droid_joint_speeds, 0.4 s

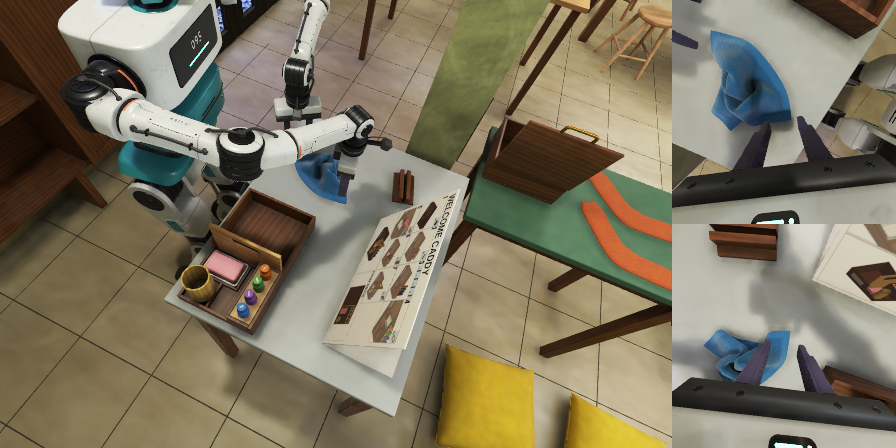R joints 89 8 -101 62 -84 78 -129, 549 -31 85, -1 3 -100, 4 -100 -3, 50. L joints 99 26 -112 116 88 -71 24, 370 84 84, 3 1 -100, -90 -43 -3, 50. Torso joints 383. Base. Camera 599 -685 935, -4 52 -86, 96 24 10

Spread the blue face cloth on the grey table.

[-0.01, -0.05, 0.00, -0.06, 0.00, 0.00, -0.04, 0.61, 0.00, 0.00, 0.00, 0.00, 0.00, 0.00, 0.00, 0.61, 0.000, 0.000, 0.000, 0.000]
